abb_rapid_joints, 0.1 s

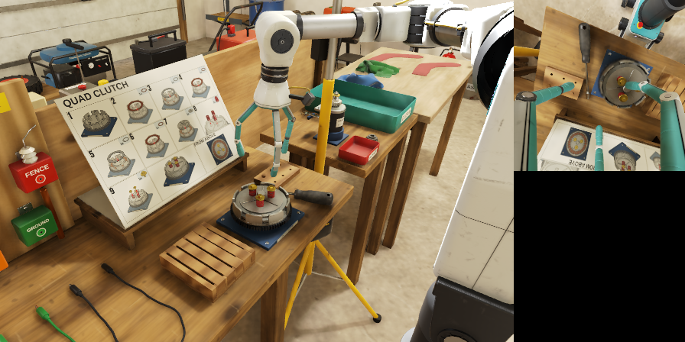R joints 77 60 -80 107 -99 87 148, 480 -241 126, 6 2 -100, 21 98 3, 115, tips 0 -63 200, 56 32 200, -56 32 200. Torso joints 435. Base. Camera 59 414 591, 48 -69 -54, -82 -57 0
MoveAbsJ [77.0,60.3,-80.4,106.7,-99.0,86.6,148.1], vmax, fine, tool0;
g_MoveTo 115.2;
Set_thumb [0.0,-62.6,199.6];
Set_index [55.8,32.3,199.5];
Set_middle [-56.3,32.2,199.6];
Set_torso [435.2];
Set_base [0.0,0.0,0.0];

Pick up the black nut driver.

MoveAbsJ [74.4,70.3,-80.2,112.6,-102.0,77.2,122.7], vmax, fine, tool0;
g_MoveTo 94.2;
Set_thumb [0.0,-50.6,199.6];
Set_index [45.9,26.3,199.5];
Set_middle [-46.3,26.2,199.6];
Set_base [0.1,0.0,0.0];
